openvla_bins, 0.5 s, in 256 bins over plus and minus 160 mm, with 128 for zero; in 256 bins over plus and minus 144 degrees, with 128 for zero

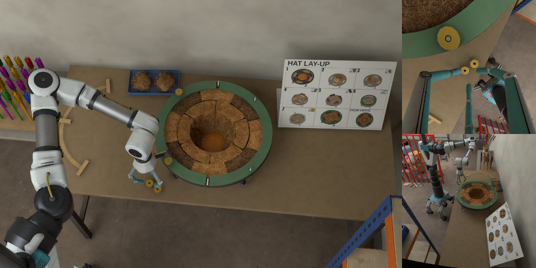R -191 170 1808, 2 47 88, -24 86 -46, 44, tips 0 -28 199, 25 14 200, -25 14 200. Base. Camera 1748, -2 -47 -88

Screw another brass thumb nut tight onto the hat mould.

138 140 137 128 126 124 64 128 128 128 128 128 128 128 128 128 128 128 128
